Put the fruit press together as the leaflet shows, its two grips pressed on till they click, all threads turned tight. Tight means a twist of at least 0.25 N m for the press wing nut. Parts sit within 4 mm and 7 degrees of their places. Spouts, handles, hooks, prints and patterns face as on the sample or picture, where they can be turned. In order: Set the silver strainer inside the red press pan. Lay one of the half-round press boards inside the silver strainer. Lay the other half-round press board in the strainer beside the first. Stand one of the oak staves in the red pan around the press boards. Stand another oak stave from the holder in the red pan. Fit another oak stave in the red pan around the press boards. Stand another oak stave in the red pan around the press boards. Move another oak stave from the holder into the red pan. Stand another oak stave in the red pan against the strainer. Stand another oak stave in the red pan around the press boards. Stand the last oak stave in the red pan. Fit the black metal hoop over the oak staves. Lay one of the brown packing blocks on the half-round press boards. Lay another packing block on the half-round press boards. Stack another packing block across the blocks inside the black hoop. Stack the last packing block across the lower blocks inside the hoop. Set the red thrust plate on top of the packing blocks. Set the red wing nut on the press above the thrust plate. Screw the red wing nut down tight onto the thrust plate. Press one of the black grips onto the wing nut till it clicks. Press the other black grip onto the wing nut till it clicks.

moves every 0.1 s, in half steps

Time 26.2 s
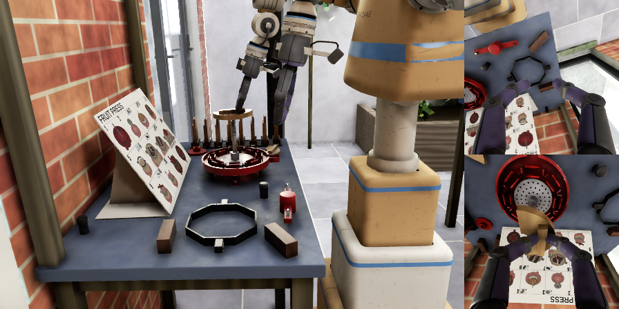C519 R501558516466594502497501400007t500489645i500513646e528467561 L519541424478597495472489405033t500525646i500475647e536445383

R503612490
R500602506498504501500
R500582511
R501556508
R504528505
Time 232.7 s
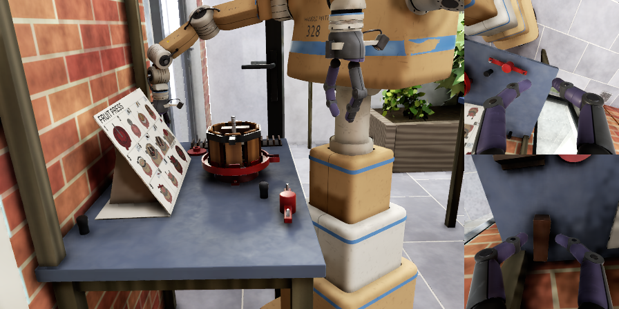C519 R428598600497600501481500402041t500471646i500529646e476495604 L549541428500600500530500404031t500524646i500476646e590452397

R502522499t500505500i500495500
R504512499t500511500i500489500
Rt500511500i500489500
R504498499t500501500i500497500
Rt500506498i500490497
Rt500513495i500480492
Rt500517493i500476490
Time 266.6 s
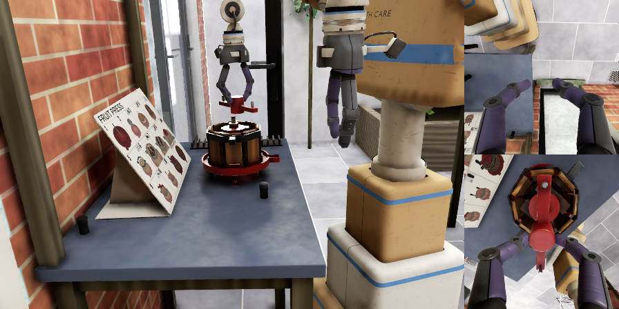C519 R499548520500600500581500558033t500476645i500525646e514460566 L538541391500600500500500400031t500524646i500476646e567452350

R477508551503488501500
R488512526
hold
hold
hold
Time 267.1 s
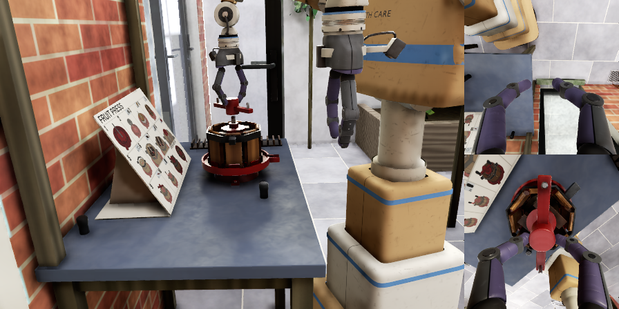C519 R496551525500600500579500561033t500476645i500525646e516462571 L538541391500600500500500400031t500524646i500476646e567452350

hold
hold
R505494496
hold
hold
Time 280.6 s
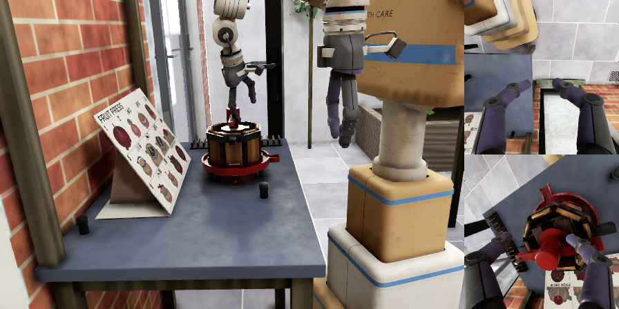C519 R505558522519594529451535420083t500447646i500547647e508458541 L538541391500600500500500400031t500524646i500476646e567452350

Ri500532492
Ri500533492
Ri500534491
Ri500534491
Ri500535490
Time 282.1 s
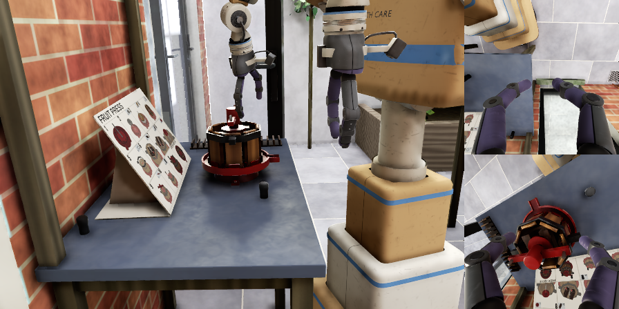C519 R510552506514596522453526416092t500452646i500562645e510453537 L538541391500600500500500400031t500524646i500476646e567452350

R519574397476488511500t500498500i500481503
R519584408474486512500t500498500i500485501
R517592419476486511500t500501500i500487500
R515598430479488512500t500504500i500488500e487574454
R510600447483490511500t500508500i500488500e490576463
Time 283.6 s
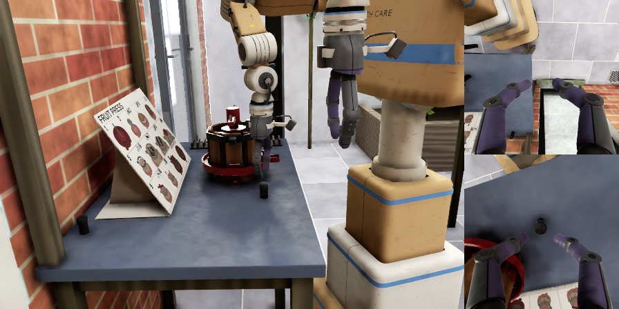C519 R514591481500600500465500406039t500471646i500527646e505484520 L538541391500600500500500400031t500524646i500476646e567452350

R504540505e500550506
R501538504
R503530503
R503520501t500509500i500491500
R503512501t500511500i500488500
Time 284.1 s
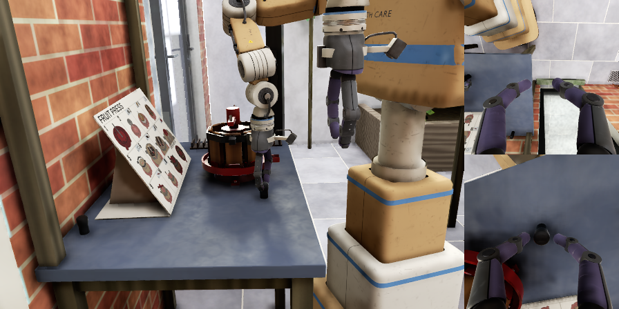C519 R515599481500600500465500406030t500477646i500524647e505493520 L538541391500600500500500400031t500524646i500476646e567452350

Rt500508500i500492500
Rt500504499i500493498
Rt500509496i500486494
Rt500516494i500477490
Rt500516493i500477490
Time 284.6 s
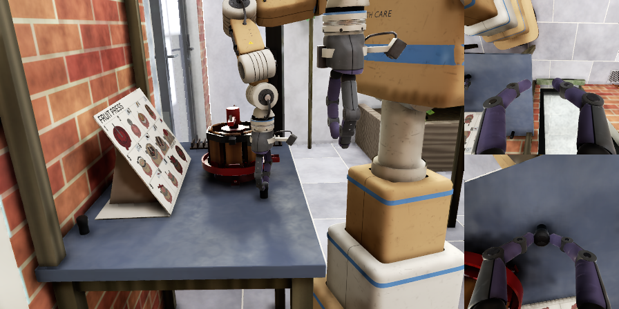C519 R515600481500600500465500406020t500482645i500518646e505493520 L538541391500600500500500400031t500524646i500476646e567452350

Rt500517493i500476490
hold
R501498504
hold
R501498504
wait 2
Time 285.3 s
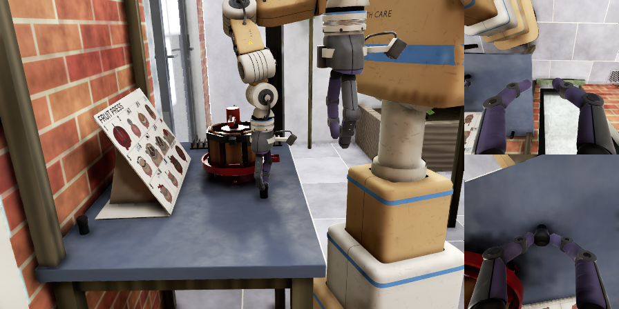C519 R515600481500600500465500406019t500482645i500518646e505493521 L538541391500600500500500400031t500524646i500476646e567452350

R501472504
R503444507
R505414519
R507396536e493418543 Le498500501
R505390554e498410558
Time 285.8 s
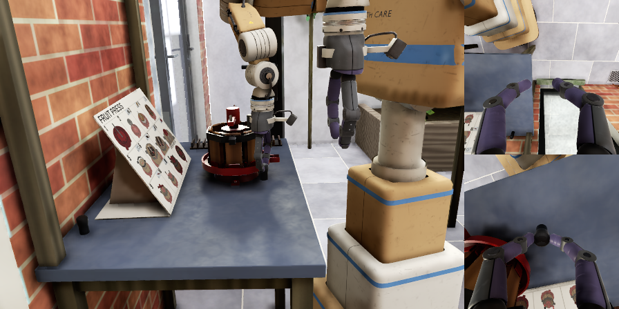C519 R515585485500600500465499407019t500482645i500518646e503482526 L538541391500600500500500400031t500524646i500476646e567452350

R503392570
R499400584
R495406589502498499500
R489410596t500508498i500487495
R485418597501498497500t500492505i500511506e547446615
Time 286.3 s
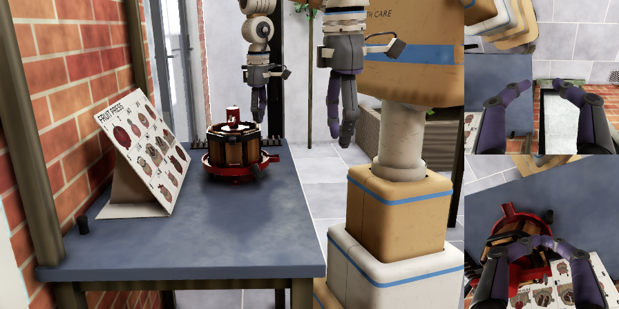C519 R514560505499600500465499406000t500492642i500504641e508462551 L538541391500600500500500400031t500524646i500476646e567452350

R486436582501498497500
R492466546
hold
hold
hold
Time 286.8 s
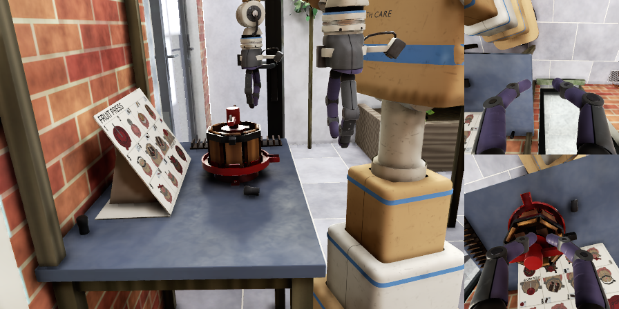C519 R511552516500600500466500406013t500485646i500515647e514458564 L538541391500600500501500400031t500524646i500476646e567452350

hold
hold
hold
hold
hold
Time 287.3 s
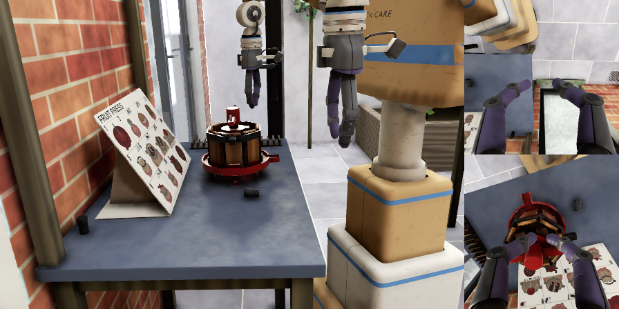C519 R511552516500600500466500406014t500484646i500515647e514457563 L538541391500600500500500400031t500524646i500476646e567452350

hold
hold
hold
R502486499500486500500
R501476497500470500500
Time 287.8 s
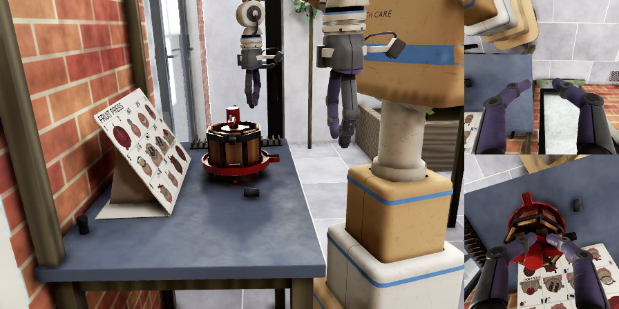C519 R511551516500600500469500405014t500484646i500515647e514457564 L538541391500600500500500400031t500524646i500476646e567452350

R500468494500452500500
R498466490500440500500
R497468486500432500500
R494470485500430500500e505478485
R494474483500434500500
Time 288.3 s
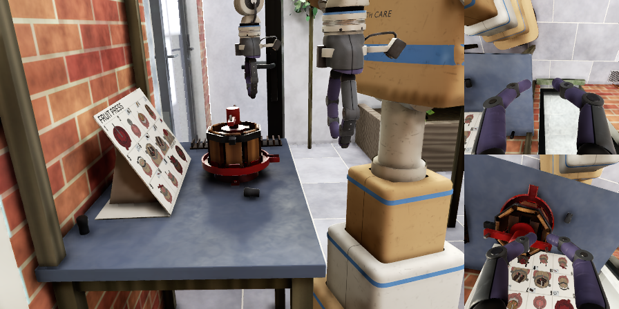C519 R510544513500600500521500402014t500484646i500515647e516452562 L538541391500600500500500400031t500524646i500476646e567452350

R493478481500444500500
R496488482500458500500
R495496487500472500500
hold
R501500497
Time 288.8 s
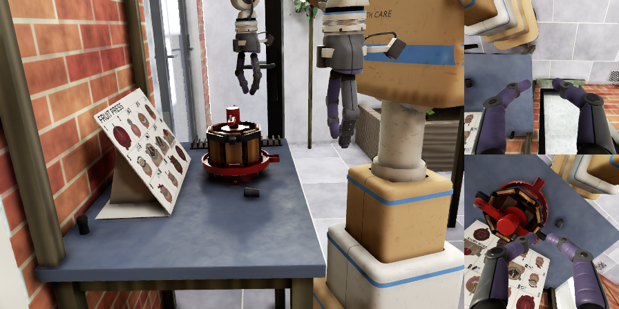C519 R508541509501600500552500415014t500484646i500515647e515450559 L538541391500600500500500400031t500524646i500476646e567452350

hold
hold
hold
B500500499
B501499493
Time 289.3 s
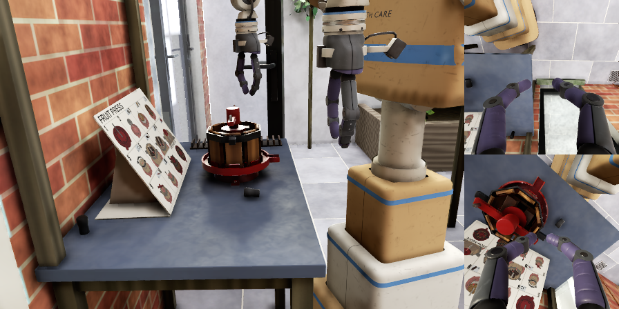C519 R508541509501600500552500414014t500484646i500515647e515450559 L538541391500600500500500400031t500524646i500476646e567452350

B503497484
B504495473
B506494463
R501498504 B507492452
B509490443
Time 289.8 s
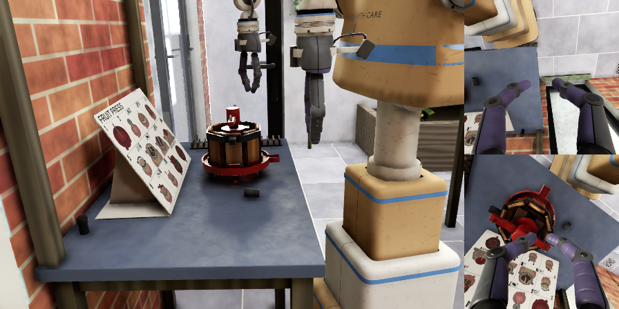C519 R510541520501600500542500409014t500484646i500515647e522450569 L527541399500600500490500401031t500524646i500476646e552452356

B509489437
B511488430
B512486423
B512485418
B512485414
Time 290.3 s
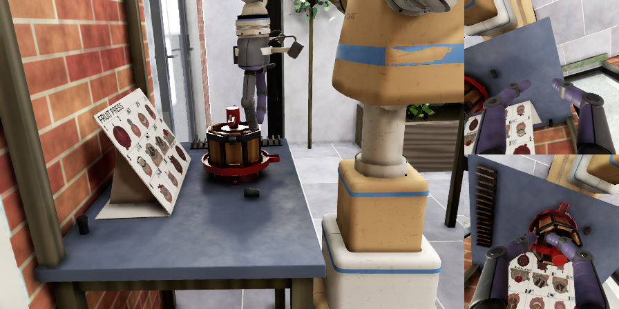C519 R519541546501600500518500402014t500484646i500515647e543450590 L505541425500600500465500406031t500524646i500476646e519452377

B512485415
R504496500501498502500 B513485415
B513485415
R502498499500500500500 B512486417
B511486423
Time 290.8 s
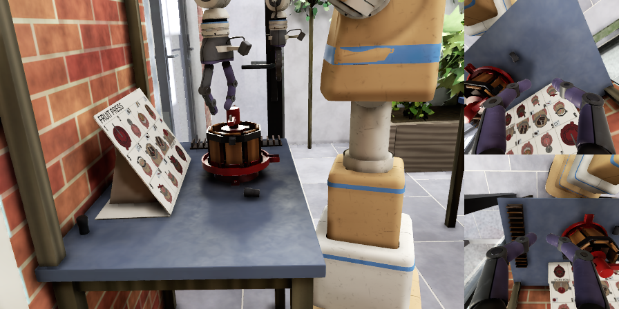C519 R538541573500600500488500401014t500484646i500515647e575450607 L488541461500600500439500421031t500524646i500476646e487452411

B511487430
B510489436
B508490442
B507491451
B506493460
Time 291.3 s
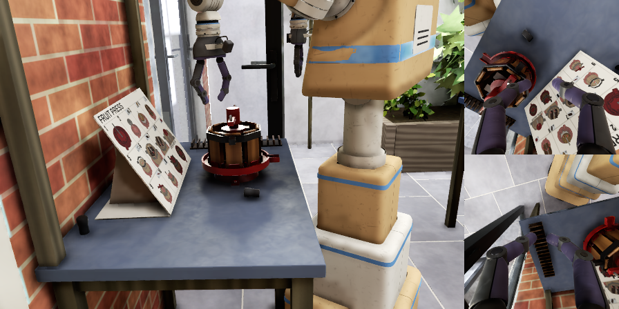C519 R557541588500600500467500406014t500484646i500515647e600450614 L484541490500600500423500436031t500524646i500476646e471452442

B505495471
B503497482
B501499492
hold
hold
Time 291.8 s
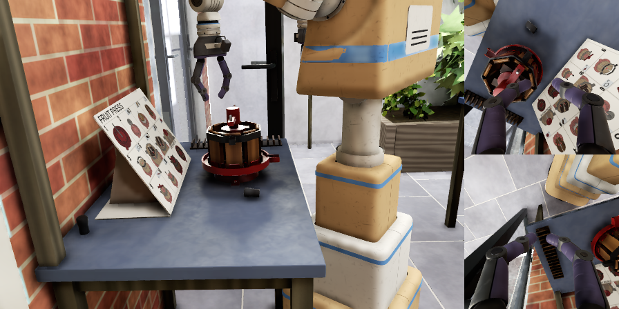C519 R563541591500600500461500408014t500484646i500515647e607450614 L484541498500600500419500441031t500524646i500476646e468452450

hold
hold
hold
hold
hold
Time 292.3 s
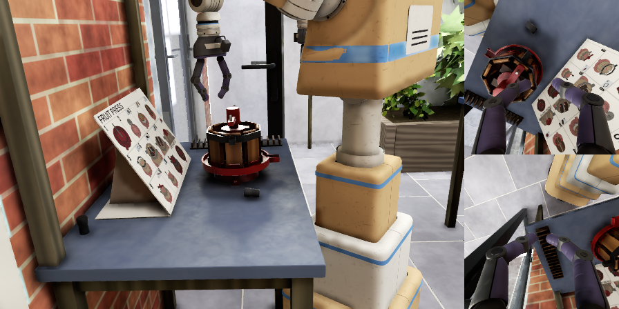C519 R562541591500600500461500408014t500484646i500515647e607450614 L484541498500600500419500441031t500524646i500476646e468452450

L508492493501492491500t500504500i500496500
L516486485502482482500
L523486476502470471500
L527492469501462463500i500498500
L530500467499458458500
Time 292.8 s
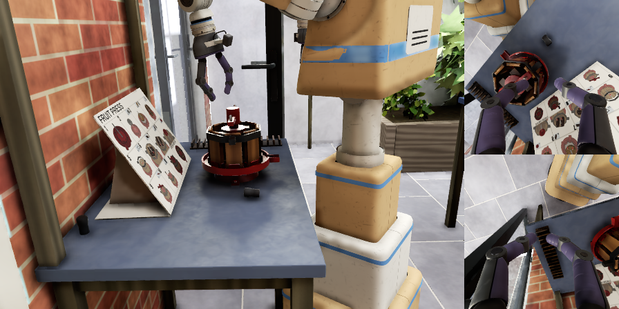C519 R562541591500600500461500408014t500484646i500515647e607450614 L489539493521598504437517425039t500528646i500472646e466455440

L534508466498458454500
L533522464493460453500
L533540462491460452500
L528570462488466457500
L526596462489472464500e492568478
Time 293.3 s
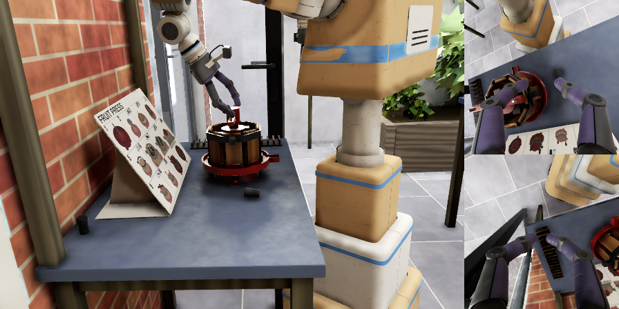C519 R562541591500600500461500408014t500484646i500515647e607450614 L497551484555583510475529408040t500528646i500472646e464471425

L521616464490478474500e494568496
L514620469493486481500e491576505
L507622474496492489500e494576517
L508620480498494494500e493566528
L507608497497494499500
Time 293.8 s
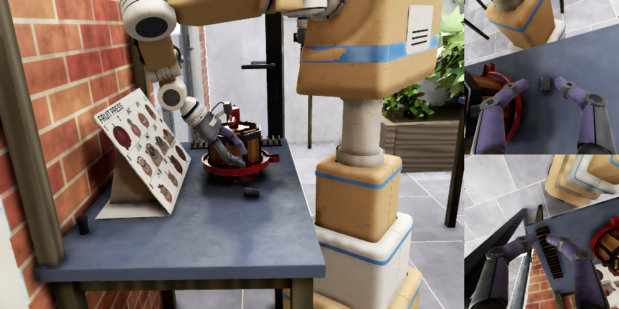C519 R562541591500600500461500408014t500484646i500515647e607450614 L500582478566574512488526404040t500528646i500472646e463489427

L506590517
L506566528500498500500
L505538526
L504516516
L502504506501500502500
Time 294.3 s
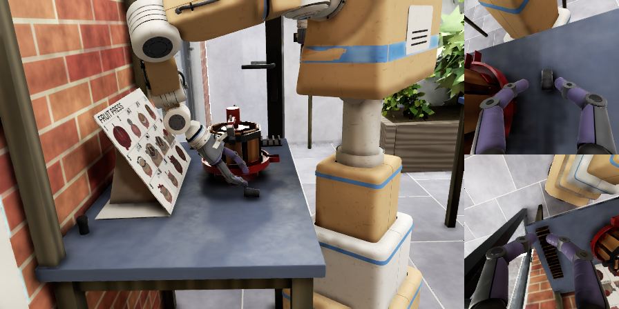C519 R562541591500600500461500408014t500484646i500515647e607450614 L501595483566574513490526404040t500528646i500472646e462499437

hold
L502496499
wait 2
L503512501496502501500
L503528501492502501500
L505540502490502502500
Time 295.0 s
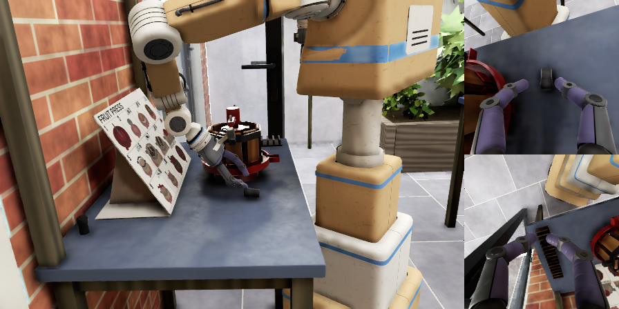C519 R562541591500600500461500408014t500484646i500515647e607450614 L501598483566575510489523403040t500528646i500472646e462501440

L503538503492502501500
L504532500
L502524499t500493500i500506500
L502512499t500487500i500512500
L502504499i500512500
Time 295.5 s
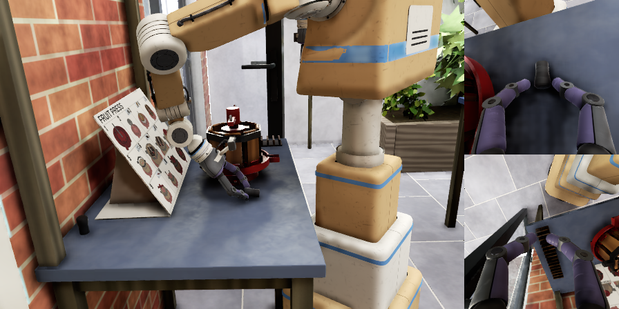C519 R562541591500600500461500408014t500484646i500515647e607450614 L501605483566575507488520403028t500522646i500477647e464506445

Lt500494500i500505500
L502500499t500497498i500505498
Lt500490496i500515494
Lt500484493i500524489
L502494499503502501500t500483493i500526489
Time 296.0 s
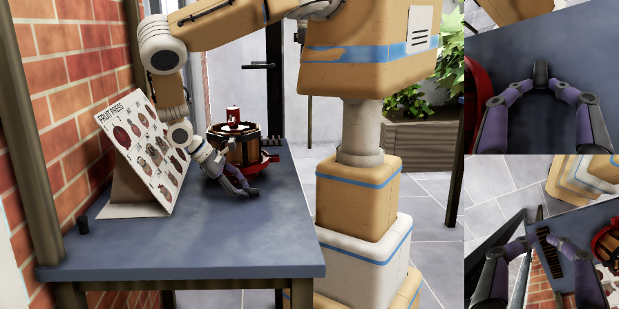C519 R562541591500600500461500408014t500484646i500515647e607450614 L501606483566575507488520403020t500517646i500481646e464506446

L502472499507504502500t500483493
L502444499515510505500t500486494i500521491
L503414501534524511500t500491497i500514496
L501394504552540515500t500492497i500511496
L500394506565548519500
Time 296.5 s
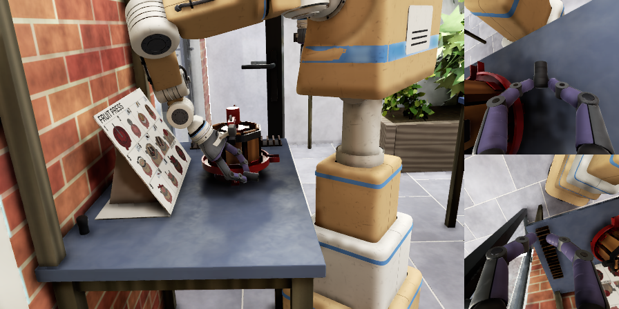C519 R562541591500600500461500408014t500484646i500515647e607450614 L501590484562577514471539413019t500517646i500481646e462496435

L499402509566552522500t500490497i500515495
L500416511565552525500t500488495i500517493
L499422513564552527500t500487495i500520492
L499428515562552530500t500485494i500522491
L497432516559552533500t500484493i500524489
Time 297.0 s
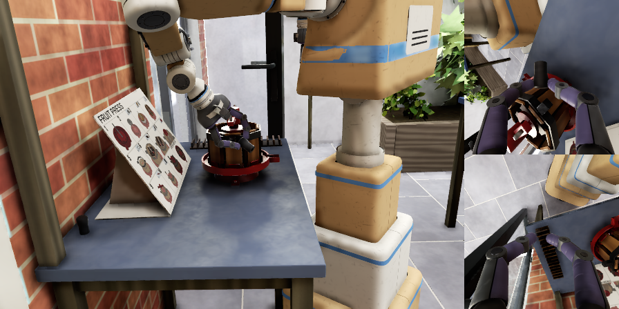C519 R562541591500600500461500408014t500484646i500515647e607450614 L500569487553578532429562467018t500516646i500482646e466485417

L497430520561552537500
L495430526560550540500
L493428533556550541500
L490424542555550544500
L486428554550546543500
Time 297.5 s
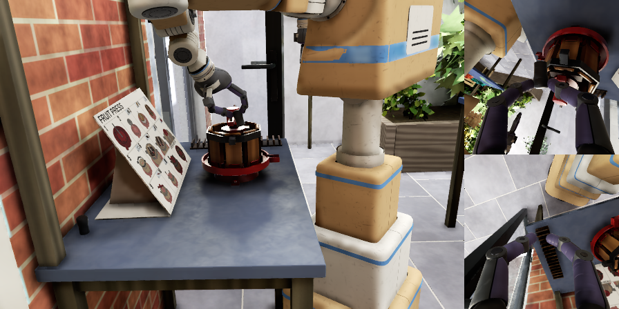C519 R562541591500600500461500408014t500484646i500515647e607450614 L497551495544575550410532531018t500516646i500482646e471482407

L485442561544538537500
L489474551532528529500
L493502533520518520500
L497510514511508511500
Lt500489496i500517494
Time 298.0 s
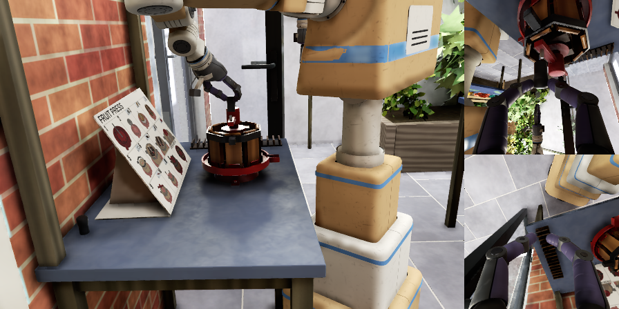C519 R562541591500600500461500408014t500484646i500515647e607450614 L494546506539571558417500556018t500516646i500482646e469481411

Lt500493498i500510497
L504498499
hold
hold
L503500501
L503502501500502500500
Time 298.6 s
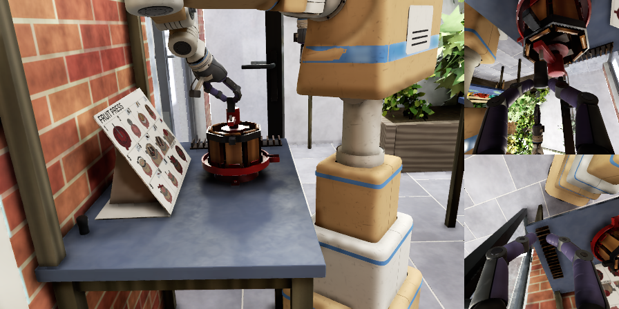C519 R562541591500600500461500408014t500484646i500515647e607450614 L494546506539571559417500555019t500517646i500481646e469482411

L500504500500504500500
L500504500499504498500
L500506500499504498500
L503506501
L503508501500502500500
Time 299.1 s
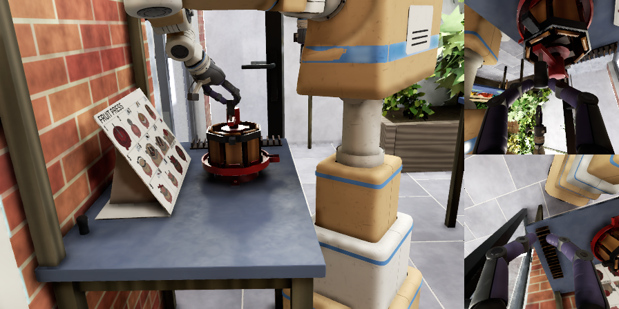C519 R562541591500600500461500408014t500484646i500515647e607450614 L493548507542571557418501558019t500517646i500481646e468482412

L502508499
L502508499e496496506
L504510499
L503508501
L504510499
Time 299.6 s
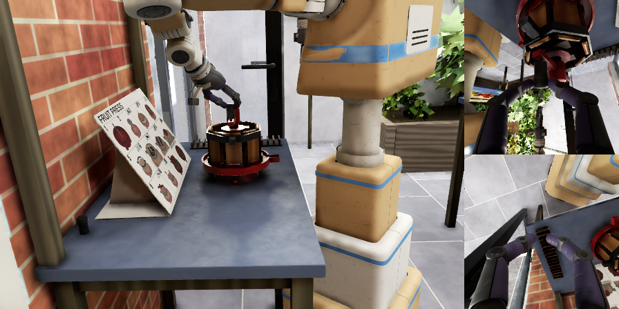C519 R562541591500600500461500408014t500484646i500515647e607450614 L493551507542570557419501558019t500517646i500481646e467482413

L502498499t500491496i500513495
Lt500490496i500515495
hold
L504496500
hold
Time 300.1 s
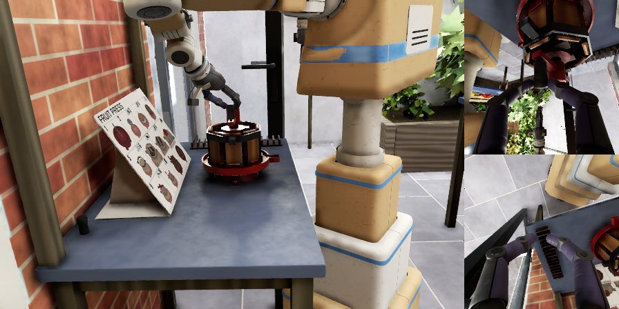C519 R562541591500600500461500408014t500484646i500515647e606450614 L493551506542571557419501558019t500517646i500481646e467482413

hold
Lt500492497i500513495
L502498499t500493497i500511496
L500500496
L500502496
L501504497
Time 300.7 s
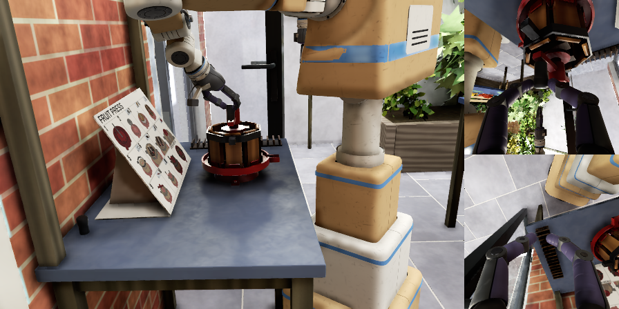C519 R562541591500600500461500408014t500484646i500515647e607450614 L493551506542571557419501558019t500517646i500481646e468482413

L502504499
hold
hold
hold
Lt500497499i500505498
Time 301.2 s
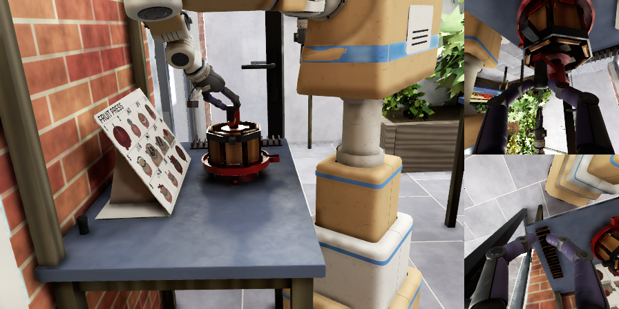C519 R562541591500600500461500408014t500484646i500515647e607450614 L493552506542571557419501558020t500517646i500481646e468483413

Lt500501500i500499500
Lt500503500i500498500
Lt500503500i500497500
hold
Lt500502500i500499500
Lt500502500
L505496502t500502500
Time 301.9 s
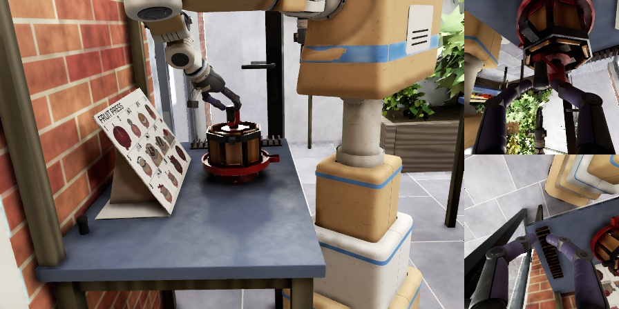C519 R562541591500600500461500408014t500484646i500515647e607450614 L493552506542571557419501558028t500522646i500478646e468483413

hold
L505496502
L505496502
hold
hold
L504500499t500498500i500502500
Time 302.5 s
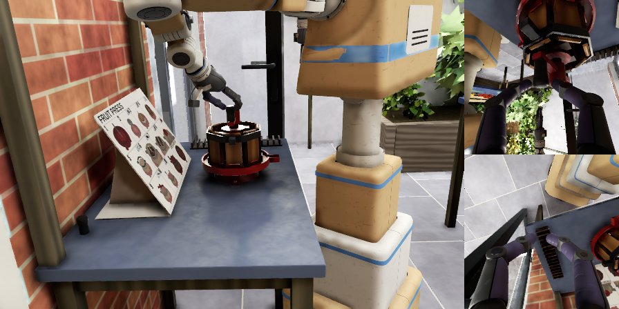C519 R562541591500600500461500408014t500484646i500515647e607450614 L494552507542571557419501558028t500523646i500478646e467483414

L504502499t500496500i500504500
Li500504500
L502498499t500496500i500504500
Lt500492497i500512496
L502498499t500475488i500537480
Lt500461475i500553458
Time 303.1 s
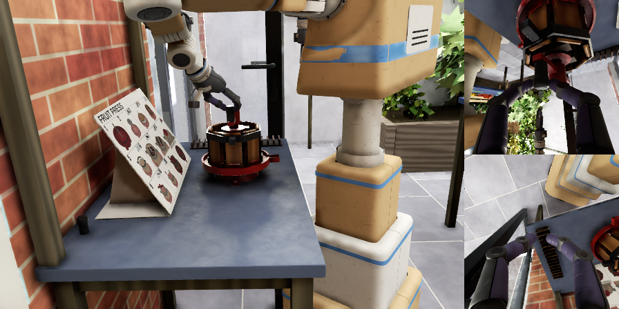C519 R562541591500600500461500408014t500484646i500515647e607450614 L494552506542571557419501558019t500518645i500482646e467483413

L503502501t500459470i500555451
L503506501t500458470i500555451
L504510500t500459471
L504512500t500460472
L504514500i500556450
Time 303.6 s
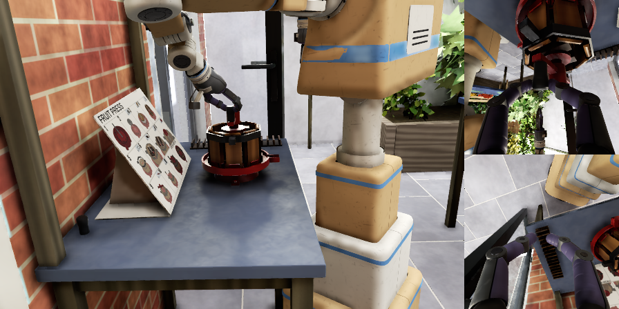C519 R562541591500600500461500408014t500484646i500515647e606450614 L494553507542570558419501558018t500516644i500482645e467483414

L504516499
L504516499
Lt500460472i500556452
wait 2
L503508497
L502500495
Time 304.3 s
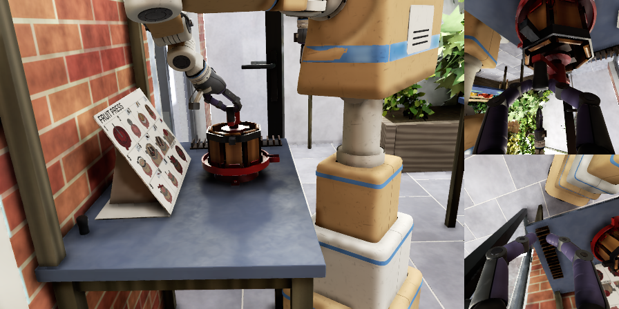C519 R562541591500600500461500408014t500484646i500515647e606451614 L494553507542570558419501558018t500516644i500482645e467483414

L503496497
L503492497
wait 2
L501492497
L501490497
hold
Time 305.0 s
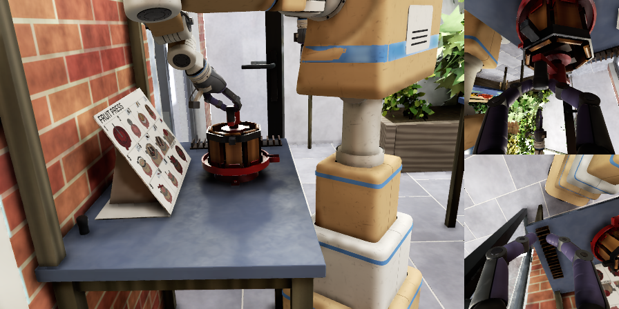C519 R562541591500600500461500408014t500484646i500515647e607450614 L494553507542571557419501558018t500516644i500482645e467483414

hold
L501492497t500477488i500535481
L501494497t500500499i500501500
Lt500502500i500498500
L501488497t500503500i500496500
L501470497t500502500
L498454490498498501500t500500499i500500499
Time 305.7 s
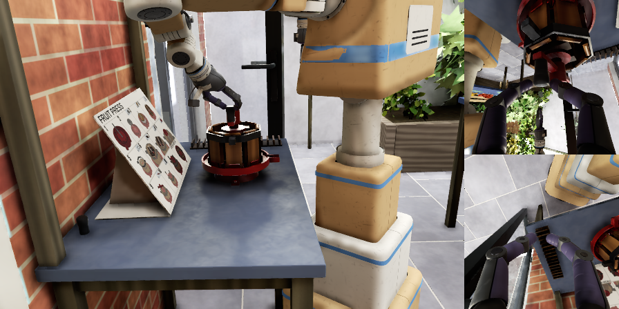C519 R562541591500600500461500408014t500484646i500515647e607450614 L493550506542570557419501558026t500521644i500478646e468482413

L480456458491490499500t500505501i500495500
L460470423484482497500t500506501i500494500
L445486403479476495500t500506502i500495501
L432498399477472496500t500504501i500497501
L426508404473468495500
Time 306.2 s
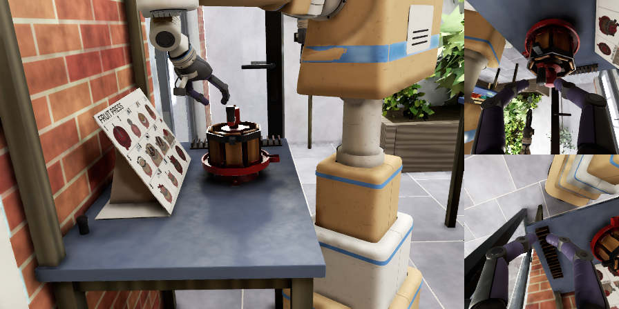C519 R562541591500600500461500408014t500484646i500515647e607450614 L482544488534577554410510543038t500527646i500473646e477482398

L421514408471464496500
L416518414469460497500
L412520420470454499500
L410524425470448499500
L405528429470446500500
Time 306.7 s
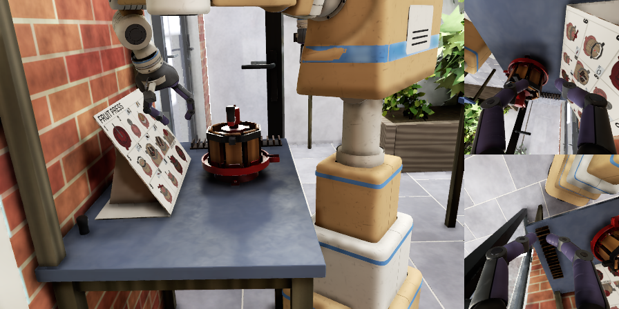C519 R562541591500600500461500408014t500484646i500515647e607450614 L460550467519588544402519504039t500528646i500472647e481484394

L403534434471444502500
L399538442472442504500
L399542448477442507500
Re497500499 L400546454480444510500e473490531
L397554459485448510500
